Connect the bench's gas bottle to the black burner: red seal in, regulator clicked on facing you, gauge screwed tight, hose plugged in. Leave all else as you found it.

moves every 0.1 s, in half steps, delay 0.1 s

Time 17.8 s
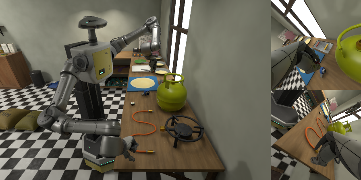C530 R493664360540591496510500599017t515527634i516574636m507547580r489544571e396613374 L538605516499600500444499417006t516463634i526440636m507440635r489453560e533522573

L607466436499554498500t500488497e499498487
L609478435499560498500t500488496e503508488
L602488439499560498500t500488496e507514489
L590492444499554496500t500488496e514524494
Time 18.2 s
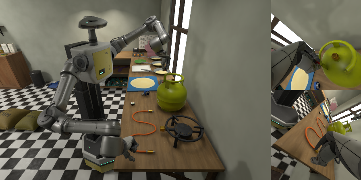C530 R494664360540591496510500599017t515527634i516574636m507547580r489544571e396613374 L561599502498600501415499447006t516463634i526440636m507440635r489453560e533522571

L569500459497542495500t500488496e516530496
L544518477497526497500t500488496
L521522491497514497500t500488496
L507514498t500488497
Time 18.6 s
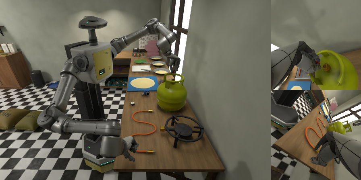C530 R494664360540591496510500599017t515527634i516574636m507547580r489544571e396613374 L572601496499600500406499466006t516463634i526440636m507440635r489453560e536527570

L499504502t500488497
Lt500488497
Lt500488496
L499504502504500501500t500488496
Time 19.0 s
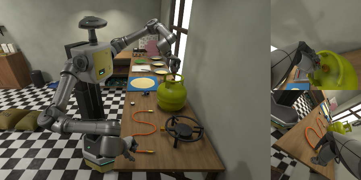C530 R493664360540591496510500599017t515527634i516574636m507547580r489544571e396613374 L572602495500600500406500467006t516463635i526440636m507440635r489453560e536527570

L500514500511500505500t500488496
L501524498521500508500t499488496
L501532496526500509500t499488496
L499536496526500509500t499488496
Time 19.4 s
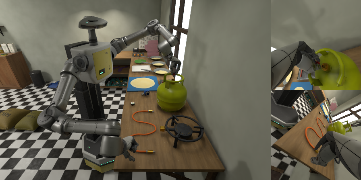C530 R493664360540591496510500599017t515527634i516574636m507547580r489544571e396613374 L572606495496599511406500467006t516463634i526440636m507440635r489453560e537528565

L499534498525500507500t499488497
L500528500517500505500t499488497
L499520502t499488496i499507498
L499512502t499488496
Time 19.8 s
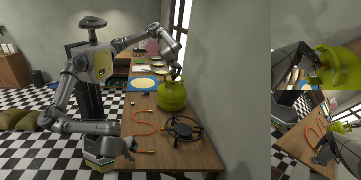C530 R493664360540591496510500599017t515527634i516574636m507547580r489544571e396613374 L572613495491596526406500466006t516463635i526440636m507440635r489453560e538533554

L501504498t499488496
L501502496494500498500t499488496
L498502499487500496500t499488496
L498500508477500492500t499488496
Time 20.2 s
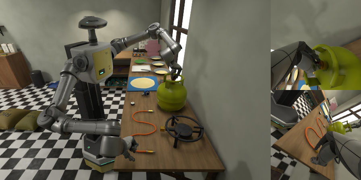C530 R493664360540591496510500599017t515527634i516574636m507547580r489544571e396613374 L572614494492597524406500466006t516462634i526441636m507440635r489453560e538534554

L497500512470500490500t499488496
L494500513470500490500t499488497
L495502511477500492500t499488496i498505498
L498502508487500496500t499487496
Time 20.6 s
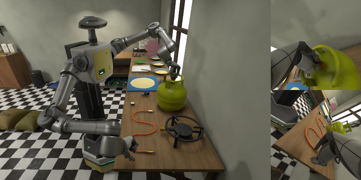C530 R493664360540591496510500599017t515527634i516574636m507547580r489544571e396613374 L572614495499600503406500467006t516463634i526441636m507440635r489453560e539533566

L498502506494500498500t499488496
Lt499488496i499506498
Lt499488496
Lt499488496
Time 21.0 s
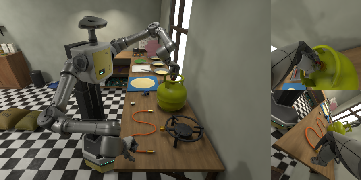C530 R493664360540591496510500599017t515527634i516574636m507547580r489544571e396613374 L572614495500600500406500467006t516463634i526441636m507440635r489453560e539533568

L499500504t499494498i499503499m500502499
Lt500500501i499500500m500500501
L499498504t500501500i500499500m500499500
Li500499500
L499496504i500499500m500498500
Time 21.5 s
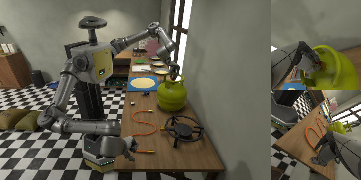C530 R493664360540591496510500599017t515527634i516574636m507547580r489544571e396613374 L572614495500600500406500467009t516465635i526440636m507440635r489453560e539533568

L499488504t500501500i500498500m500498500
L499480504t499504500i500494500m500495500
L499478504t499508499i499490499m500492500r500502505
L498482501t499505499m500493500
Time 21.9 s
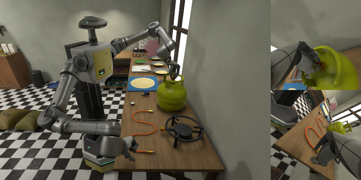C530 R493664360540591496510500599017t515527634i516574636m507547580r489544571e396613374 L572612495500600500406500467014t516466635i526437636m507437635r489453560e538532569

L498490501t500501500i500496500r500501506
L499496502r500501506
Lt500498500r500501505
Lt500499500
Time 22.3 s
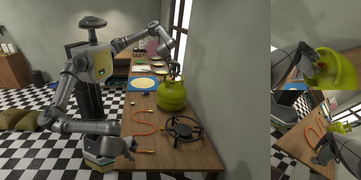C530 R493664360540591496510500599017t515527634i516574636m507547580r489544571e396613374 L572610495500600500406500467025t515470634i526429636m507430635r489456569e538531569

L505498505r500501502
L516498511
L522502512
L518510511
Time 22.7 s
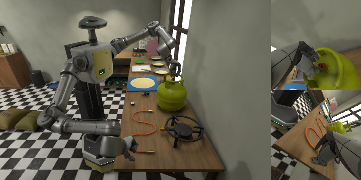C530 R493664360540591496510500599017t515527634i516574636m507547580r489544571e396613374 L574610496500600500406500467024t515470634i526429636m507430635r489457571e538531569

L511514507
L505516505
L501520504
L499524504
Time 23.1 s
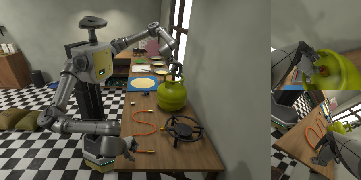C530 R493664360540591496510500599017t515527634i516574636m507547580r489544571e396613374 L576612497500600500406500467024t515470634i526429636m507430635r489457571e538533570

L499522504500500500500
L501520504
hold
Lt499503501
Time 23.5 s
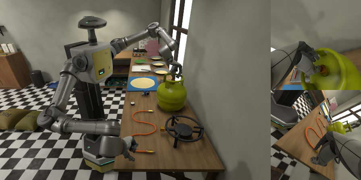C530 R493664360540591496510500599017t515527634i516574636m507547580r489544571e396613374 L576613497499600499406499467022t516468633i526429636m507430635r489457571e539534570

hold
L501512504t499507501i500496499m500496500
L499498504t498512501i500493499m500492500
L496476505501500498500t497517501i500490500m500490500
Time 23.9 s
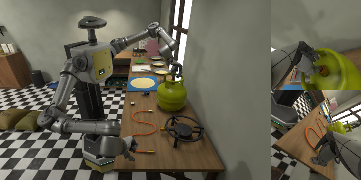C530 R493664360540591496510500599017t515527634i516574636m507547580r489544571e396613374 L577613497499600499406499467024t515469633i526428636m507429635r489457571e539534570

L492444508498500499500t497521500i500489500m500489500
L479428525491498502500t498513499i500489500m500489500
L458436553484496506500t499507500i500489500m500489500e479468577
L441458577477494508500t499505500i500490500m500490500
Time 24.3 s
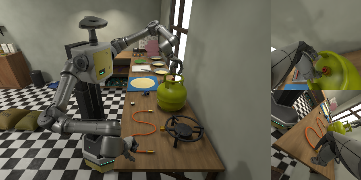C530 R493664360540591496510500599017t515527634i516574636m507547580r489544571e396613374 L574602500498600495406497466061t512490634i526413635m507413635r489457571e535527580

L431484593471492508500m500493500
L425510600468494510500
L425528600468496512500
L426546594470496510500
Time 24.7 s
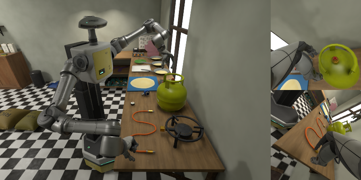C530 R493664360540591496510500599017t515527634i516574636m507547580r489544571e396613374 L561600516494597477408486464073t511494634i526405635m507405635r489457571e529528603

L432564587473496509500
L440582575477498508500
L449596563482498505500e457536567
L455602556482498503500e463532550
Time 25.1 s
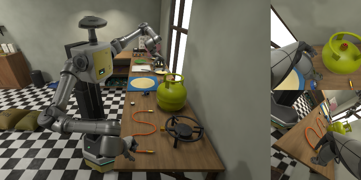C530 R493664360540591496510500599017t515527634i516574636m507547580r489544571e396613374 L547613533490590457410473466073t511494634i526405635m507404635r489457571e516537629

L458604553482500503500
L458604553484500504500
L456604552484498504500
L456604552485500502500
